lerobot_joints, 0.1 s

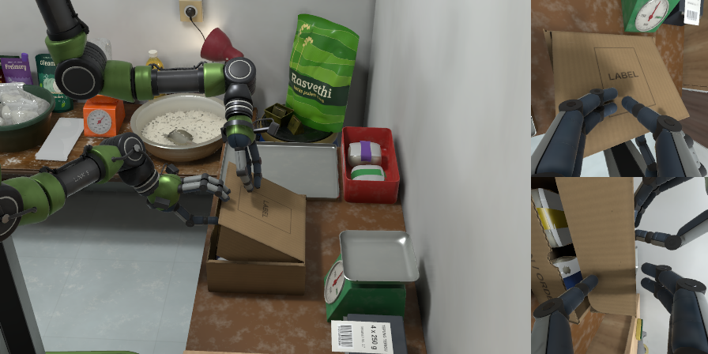R joints -58 -9 90 -30 -68 70, 436 32 170, 95 -6 -31, 31 -2 95, 59, tips 0 -39 145, 12 38 147, -12 38 147. L joints 3 4 87 62 -95 72, 507 93 188, 17 -39 -91, -25 -91 34, 5, tips 0 12 145, 12 -11 146, -12 -10 146. Torso joints 829. Base. Camera 517 -1112 1098, 2 80 -60, 100 -2 0
{"right_j1.pos": -58.2, "right_j2.pos": -9.0, "right_j3.pos": 90.4, "right_j4.pos": -30.4, "right_j5.pos": -67.9, "right_j6.pos": 70.0, "right_grip.pos": 47, "right_thumb_x.pos": 0.0, "right_thumb_y.pos": -38.7, "right_thumb_z.pos": 145.3, "right_index_x.pos": 11.5, "right_index_y.pos": 38.1, "right_index_z.pos": 146.7, "right_middle_x.pos": -11.5, "right_middle_y.pos": 37.5, "right_middle_z.pos": 146.8, "left_j1.pos": 3.1, "left_j2.pos": 3.8, "left_j3.pos": 87.0, "left_j4.pos": 61.6, "left_j5.pos": -94.6, "left_j6.pos": 71.7, "left_grip.pos": 4, "left_thumb_x.pos": 0.0, "left_thumb_y.pos": 11.7, "left_thumb_z.pos": 145.1, "left_index_x.pos": 11.5, "left_index_y.pos": -11.1, "left_index_z.pos": 146.2, "left_middle_x.pos": -11.5, "left_middle_y.pos": -9.9, "left_middle_z.pos": 146.3, "t1.pos": 829.1, "forward.pos": 0.0, "left.pos": 0.0, "turn_left.pos": 0.0}

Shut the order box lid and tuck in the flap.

{"right_j1.pos": -58.5, "right_j2.pos": -8.2, "right_j3.pos": 86.1, "right_j4.pos": -31.1, "right_j5.pos": -65.0, "right_j6.pos": 72.1, "right_grip.pos": 48, "right_thumb_x.pos": 0.0, "right_thumb_y.pos": -39.9, "right_thumb_z.pos": 145.2, "right_index_x.pos": 11.5, "right_index_y.pos": 38.6, "right_index_z.pos": 146.8, "right_middle_x.pos": -11.5, "right_middle_y.pos": 37.6, "right_middle_z.pos": 146.8, "left_j1.pos": 3.2, "left_j2.pos": 2.7, "left_j3.pos": 85.5, "left_j4.pos": 61.4, "left_j5.pos": -93.5, "left_j6.pos": 69.4, "left_grip.pos": 8, "left_thumb_x.pos": 0.0, "left_thumb_y.pos": 13.1, "left_thumb_z.pos": 145.8, "left_index_x.pos": 11.5, "left_index_y.pos": -12.1, "left_index_z.pos": 146.5, "left_middle_x.pos": -11.5, "left_middle_y.pos": -16.9, "left_middle_z.pos": 148.2, "t1.pos": 829.0, "forward.pos": 0.1, "left.pos": 0.1, "turn_left.pos": 0.0}
